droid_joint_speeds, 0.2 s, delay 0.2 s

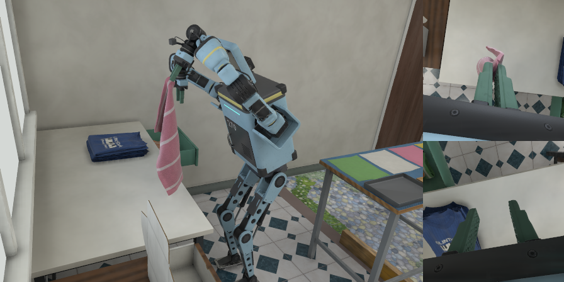R joints 139 52 -82 119 121 -106 73, 353 -223 1205, 0 1 -100, 0 100 1, 42. L joints 149 17 -75 71 92 -109 -130, 512 97 1413, 50 -1 -86, -8 -100 -4, 5. Torso joints 458. Base. Camera 1002 1477 1769, -41 -82 -40, -90 43 6

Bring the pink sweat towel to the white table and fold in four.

[0.00, 0.00, 0.00, 0.00, 0.00, 0.00, 0.00, 0.62, 0.00, 0.00, 0.00, 0.00, 0.00, 0.00, 0.00, 0.94, 0.000, 0.000, 0.000, 0.00]
